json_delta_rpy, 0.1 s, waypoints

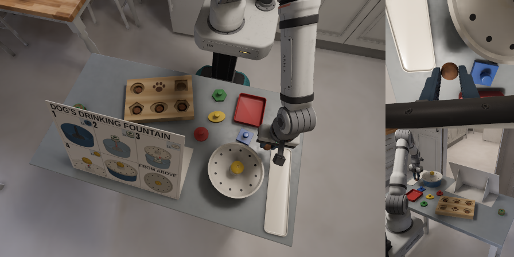R 576 265 76, 0 0 -100, 8 -100 0, 27. Base. Camera 831 103 761, -34 -14 -93, -28 96 -5

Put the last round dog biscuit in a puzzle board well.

{"arm": {"position": {"x": -42.6, "y": -69.4, "z": -1.3}, "rotation": {"roll": -0.3, "pitch": 0.3, "yaw": -0.7}, "grip": 0.24}, "base": {"forward": 0.5, "left": 0.0, "turn_left": 0.0}}
